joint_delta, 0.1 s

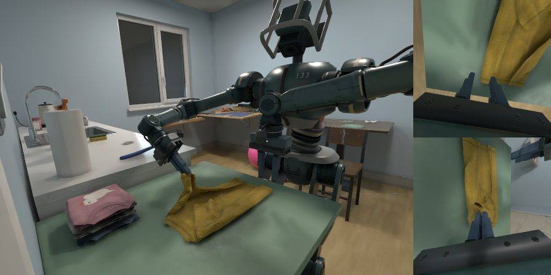R joints 73 36 -77 66 123 -75 8, 540 -122 933, -15 72 -68, -15 66 73, 3. L joints 96 31 -104 116 -89 76 84, 378 76 930, 0 -4 -100, 1 -100 4, 34. Torso joints 397. Base. Camera 897 369 1182, -66 -71 -23, -72 69 -5

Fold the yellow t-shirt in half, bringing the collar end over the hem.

R522483488494479485514502 L494548507489507486440500 B500500500
